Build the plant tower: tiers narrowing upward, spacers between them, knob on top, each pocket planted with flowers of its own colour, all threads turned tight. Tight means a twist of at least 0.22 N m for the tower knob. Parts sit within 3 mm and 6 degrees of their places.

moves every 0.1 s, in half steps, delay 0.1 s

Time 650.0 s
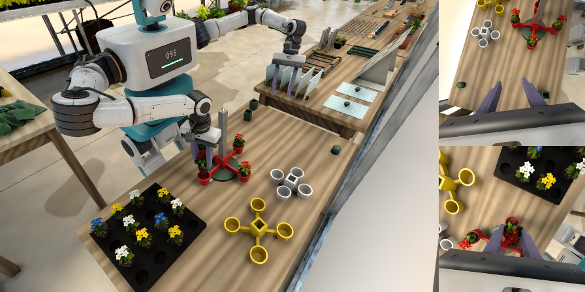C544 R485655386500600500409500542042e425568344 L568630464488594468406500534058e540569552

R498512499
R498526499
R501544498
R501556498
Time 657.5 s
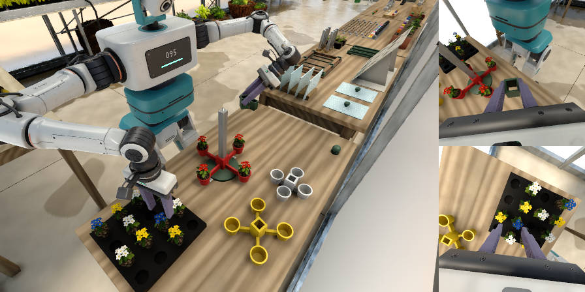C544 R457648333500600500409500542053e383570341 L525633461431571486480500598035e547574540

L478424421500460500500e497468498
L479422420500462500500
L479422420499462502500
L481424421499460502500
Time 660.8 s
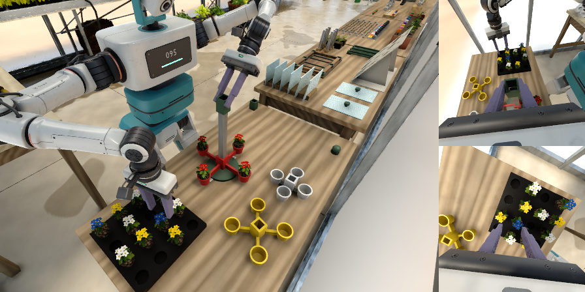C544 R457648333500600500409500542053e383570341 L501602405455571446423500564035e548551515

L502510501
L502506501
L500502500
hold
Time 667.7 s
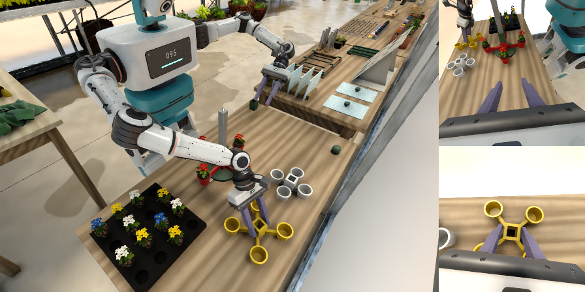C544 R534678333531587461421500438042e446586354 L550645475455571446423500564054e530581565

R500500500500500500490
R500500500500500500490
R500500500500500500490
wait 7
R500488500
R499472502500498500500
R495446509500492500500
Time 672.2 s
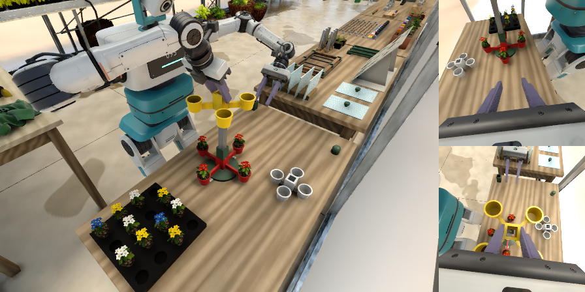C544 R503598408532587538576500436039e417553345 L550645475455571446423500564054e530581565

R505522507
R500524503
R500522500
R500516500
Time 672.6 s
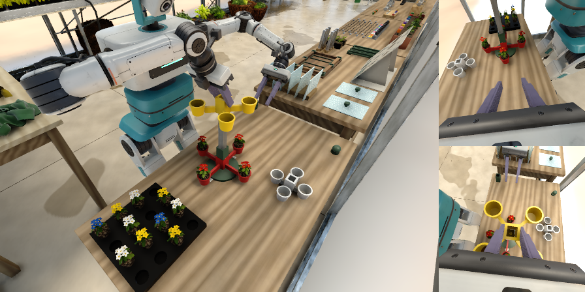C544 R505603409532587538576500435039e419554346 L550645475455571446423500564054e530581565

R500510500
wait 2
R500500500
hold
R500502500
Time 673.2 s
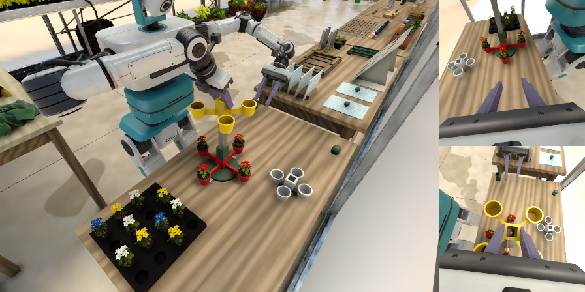C544 R505605409532587538576500435039e419556345 L550645475455571446423500564054e530581565

R500514500e496498499
R500530500
R500556500
R500580500
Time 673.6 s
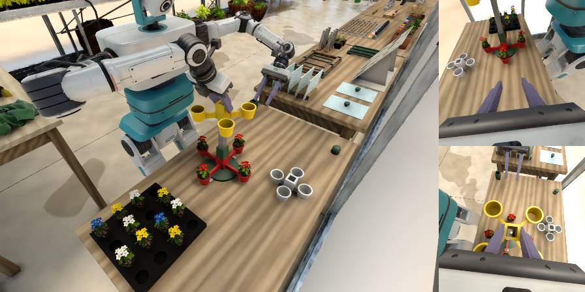C544 R505610409532587538576500435039e419556345 L550645475455571446423500564054e530581565

R500590500
R501592498
R500592500e505534494
R500584500
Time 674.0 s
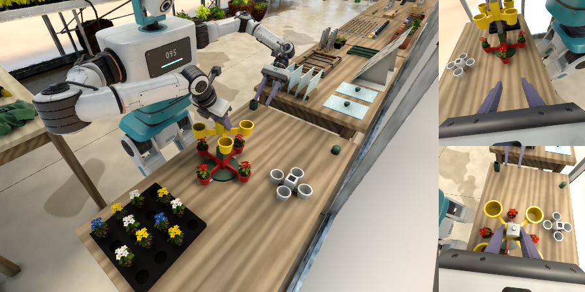C544 R505630409532587538576500435039e420565343 L550645475455571446423500564054e530581565

R500564500
R500546500
R500528500
R500514500500502500519
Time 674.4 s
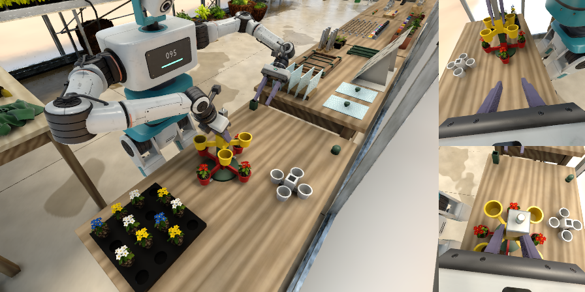C544 R505644409532587538576500435039e422571342 L550645475455571446423500564054e530581565

hold
R500504500500500500500
hold
hold
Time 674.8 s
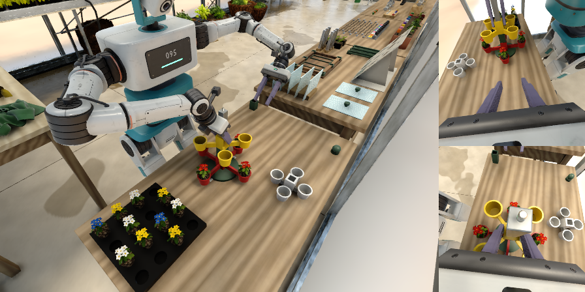C544 R505645409532587538576500435056e422572342 L550645475455571446423500564054e530581565

hold
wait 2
R492492491
R483484479
R469472465499498502500
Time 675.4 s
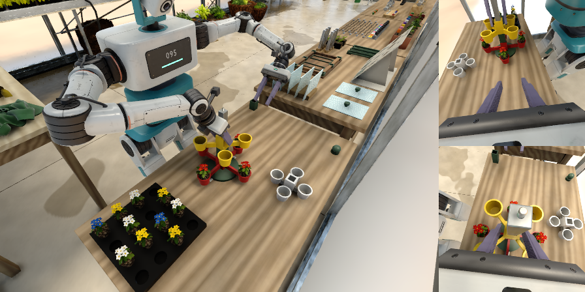C544 R504644409532587538576500435058e421572342 L550645475455571446423500564054e530581565

R454466451498496503495
R439476442492490507500
R427490437487482510500e443488495
R418510435482478514500e450486499
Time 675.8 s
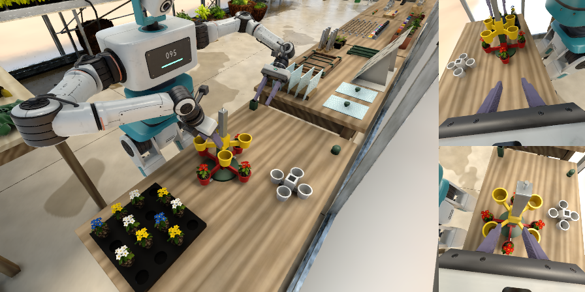C544 R492638397528589536580500439058e408570340 L550645475455571446423500564054e530581565

R414530432478474515500
R414542432475472516500
R415546430476472514500
R415548430474472513500
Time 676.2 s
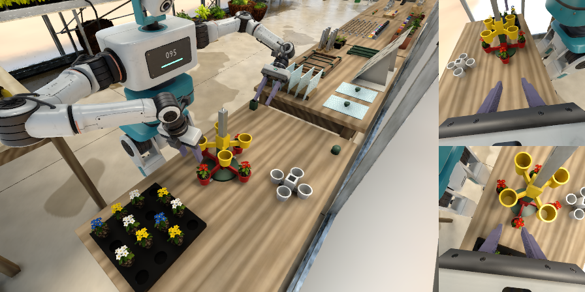C544 R474644382513596524590499456053e397570339 L550645475455571446423500564054e530581565

R418548433474474510500
R421546435474474510500e452510506
R427540437475476509500e453508508
R448528453482482506500e464508507
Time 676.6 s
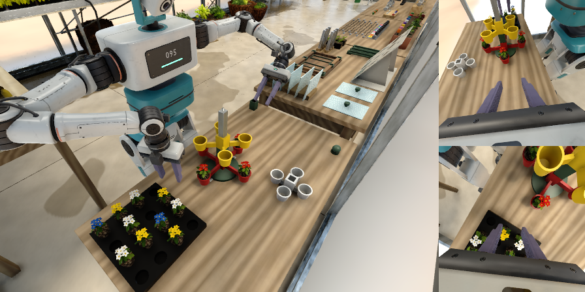C544 R456655367502600507597500476053e385573340 L550645475455571446423500564054e530581565

R467518471489490504500e478506505
R484510485
R495502496497498500500
hold
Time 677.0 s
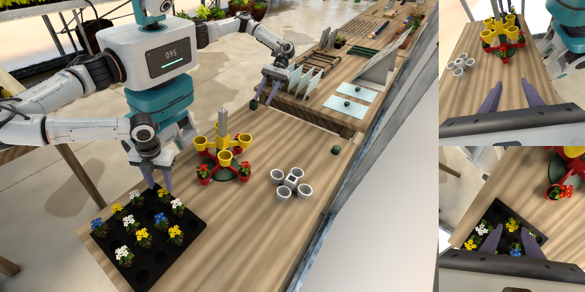C544 R449658361500600500598500482053e378574341 L550645475455571446423500564054e530581565

R502500501
R503502500
R500510500
R500520500
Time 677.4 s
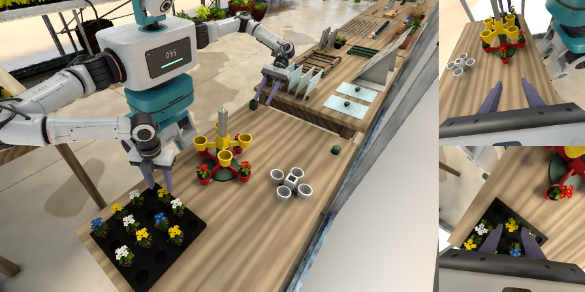C544 R449659361500600500599500483053e379574341 L550645475455571446423500564054e530581565

R500538500
R500554500
R500558500
R500556500
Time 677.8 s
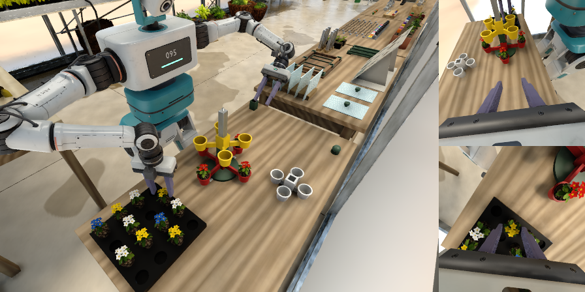C544 R449668361500600500599500483053e381577341 L550645475455571446423500564054e530581565

R500542500
R502526501
R500512500
hold
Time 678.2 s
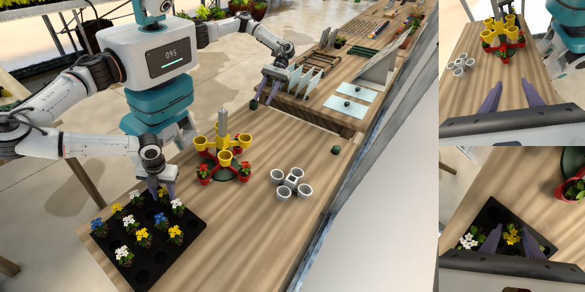C544 R449676361500600500599500483053e383580340 L550645475455571446423500564054e530581565

hold
R500498500500500500497
R500500500500500500496
hold
R500500500
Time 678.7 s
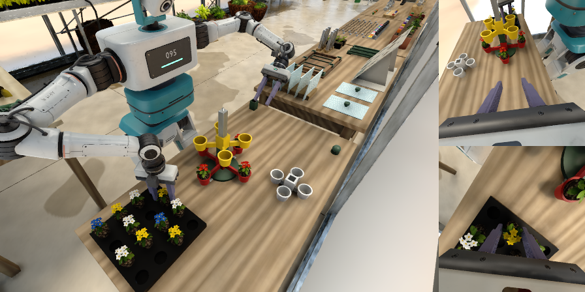C544 R449676361500600500599500483050e383580340 L550645475455571446423500564054e530581565

R500500500500500500497
hold
R500500500500500500497
hold
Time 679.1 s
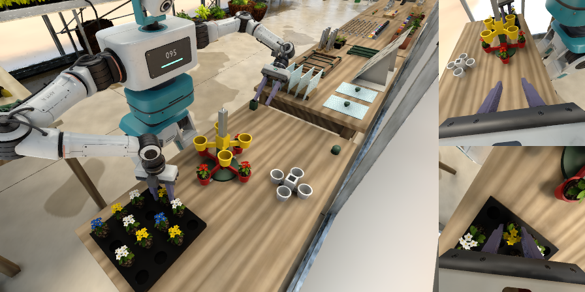C544 R449676361500600500599500483046e383580340 L550645475455571446423500564054e530581565

R500500500500500500497
hold
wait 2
R500488500
R502472501
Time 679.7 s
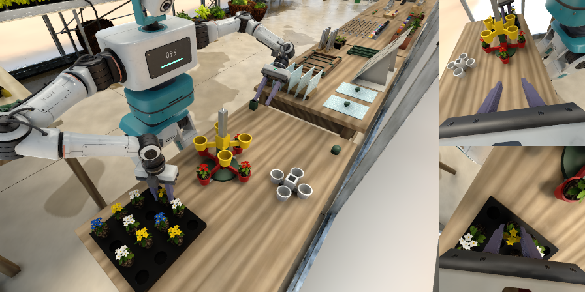C544 R449676361500600500599500483042e383580340 L550645475455571446423500564054e530581565

R503450502500498500500e490478503
R506432502
R525426507500494500500
R544428512500488500500
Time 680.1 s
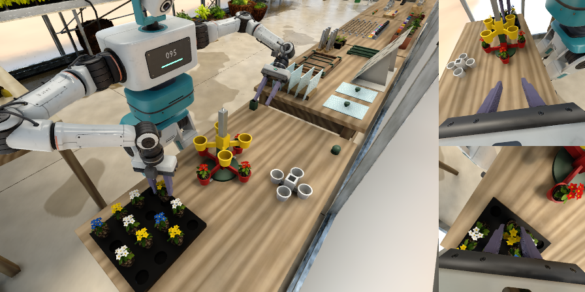C544 R450666362500600500599500484042e381576341 L550645475455571446423500564054e530581565

R562432518500484500500
R575436524502482501500
R581438523500480500500e587460500
R581440523500480500500e586460507
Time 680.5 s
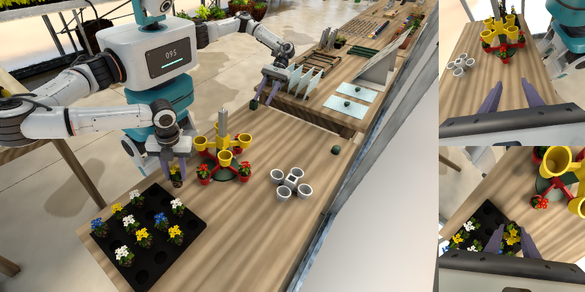C544 R465649366500600500600500497042e394570339 L550645475455571446423500564054e530581565

R580438525500480500500
R581438526500480500500
R581440526501480498500
R579446529501480498500
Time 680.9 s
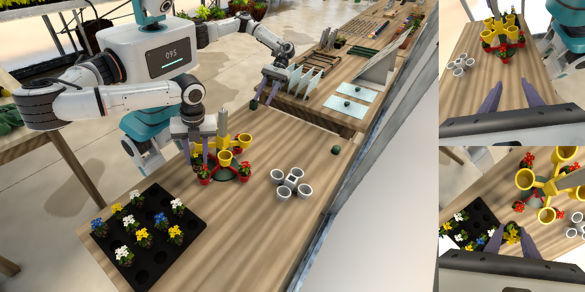C544 R483635372499600500599501513042e413562342 L550645475455571446423500564054e530581565

R577460541498478499500
R576474555498476499500e584482539
R572488567500476500500e581486543
R570496573501476498500
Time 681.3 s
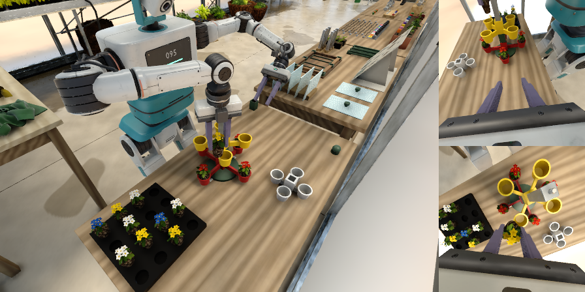C544 R501627382499600500595501530042e431557349 L550645475455571446423500564054e530581565

R570500579501474498500
R570500579500474497500
R569500575500476497500
R562502567500478500500
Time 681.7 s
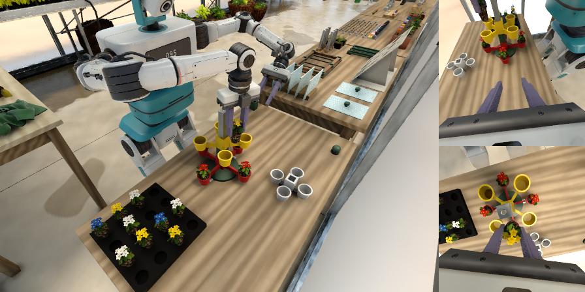C544 R516627400500600500588500548042e449557361 L550645475455571446423500564054e530581565

R546500549500484500500
R526500531500490497500
R512500514
hold
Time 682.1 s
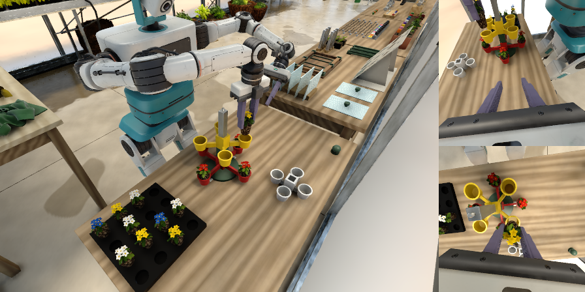C544 R525627409499600500582501557042e460559372 L550645475455571446423500564054e530581565

hold
hold
R501512498
R501526498
R500544500
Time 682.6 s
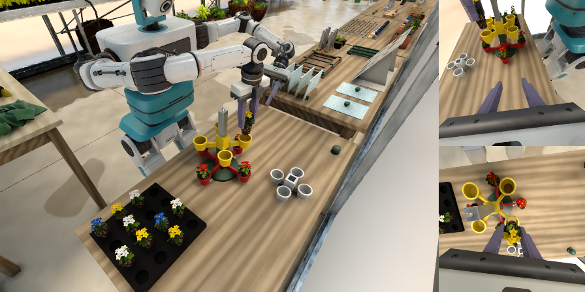C544 R525628409500600500582500557042e460560372 L550645475455571446423500564054e530581565

R500556500501500498500
R500552500
R498540499e502514497
R498526499e503506500
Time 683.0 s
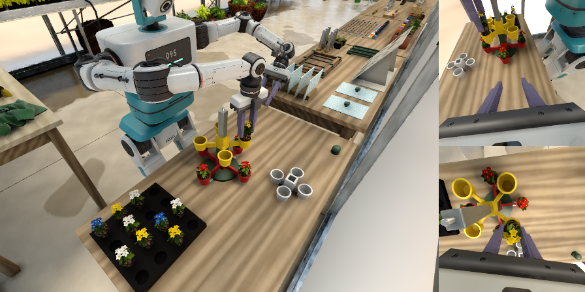C544 R525639409501600500582499557042e460565371 L550645475455571446423500564054e530581565

R500514500500500500511
hold
hold
hold
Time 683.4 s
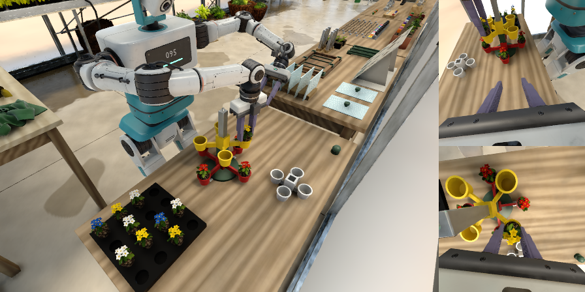C544 R525643409500600500582499557042e461566371 L550645475455571446423500564054e530581565

hold
hold
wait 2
R500488500
R500470500
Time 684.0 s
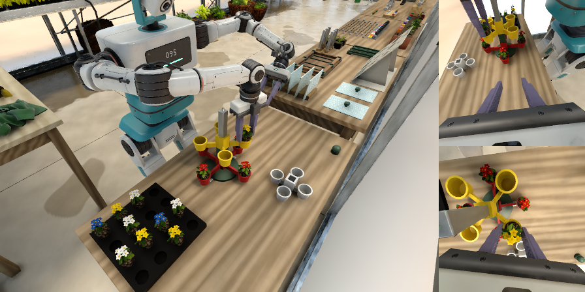C544 R525643409501600500582499557053e461566371 L550645475455571446423500564054e530581565

R501446498
R498426496500504500500
R487422484500514500500
R475424467500526500500
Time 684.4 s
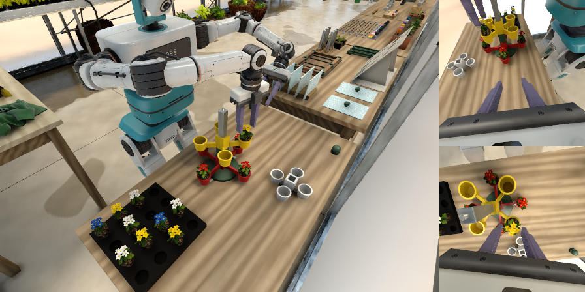C544 R525629409501600500584499555053e459561371 L550645475455571446423500564054e530581565

R463432447502542501500
R452444432502554501500
R447466425499558502500e434470455
R446490424499560502500
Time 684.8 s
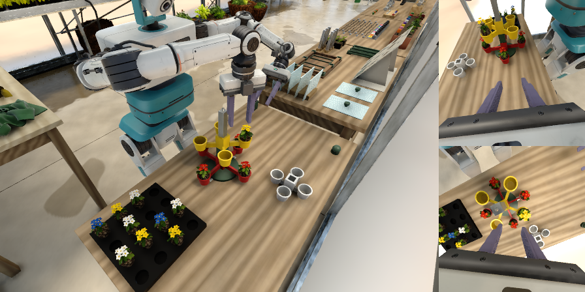C544 R516615396501600500597499523053e449553363 L550645475455571446423500564054e530581565

R446520424500562503500
R444544423502562501500
R444554423500562500500
R444554423499564502500
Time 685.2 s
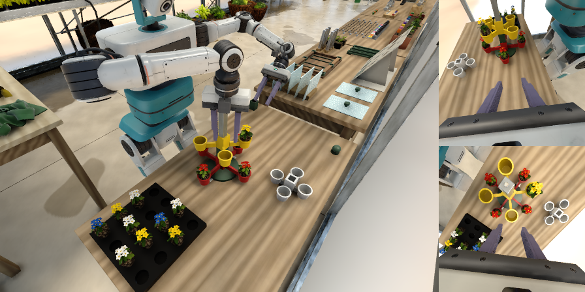C544 R503621379501600500597499476053e434552353 L550645475455571446423500564054e530581565

R444554423499564502500
R444554423500562500500e435518472
R446554424500562500500e437520476
R446552424500562500500e439522480
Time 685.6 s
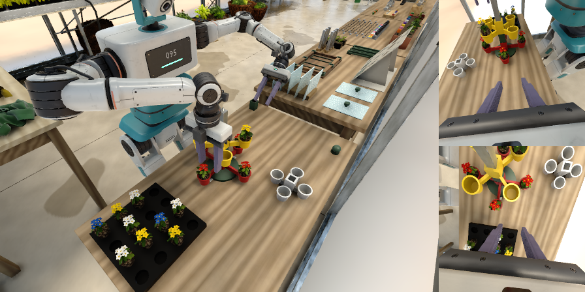C544 R491633361501600500574499433053e419557345 L550645475455571446423500564054e530581565

R444554423500562500500e444524484
R444554423500562500500
R444554423500562500500
R444554423499562502500
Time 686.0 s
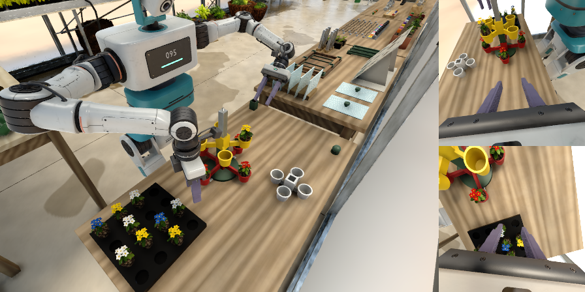C544 R478645344501600500534500406053e406563341 L550645475455571446423500564054e530581565

R447550425499560502500
R451548430500554500500
R463536447500540500500
R476522469499526502500
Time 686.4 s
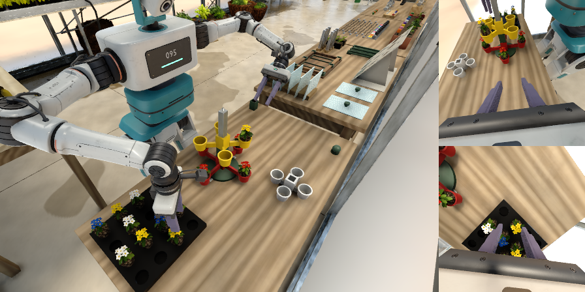C544 R467657328500600501491501400053e396569339 L550645475455571446423500564054e530581565

R491508485497512500500
hold
R500500500500500500500
hold
R500502500e502492501
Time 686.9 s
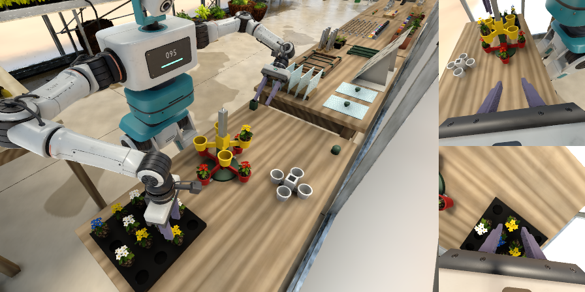C544 R465658325500600500482500402053e394571339 L550645475455571446423500564054e530581565

R500510500
R502518501
R502538501
R500552500
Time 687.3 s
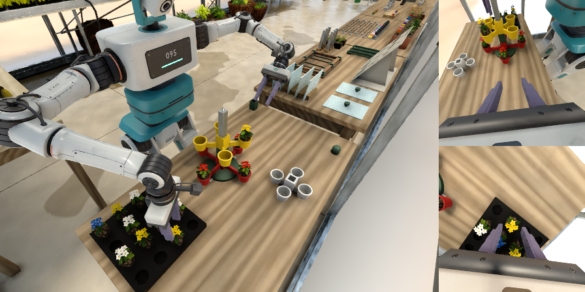C544 R465661325500600500482500402053e395570339 L550645475455571446423500564054e530581565

R500560500
R502556501
R502542501
R500526500
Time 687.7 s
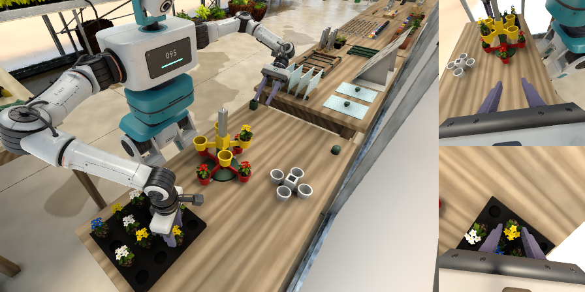C544 R465673325500600500483500402053e398575339 L550645475455571446423500564054e530581565

R500512500
hold
hold
R500500500500500500497
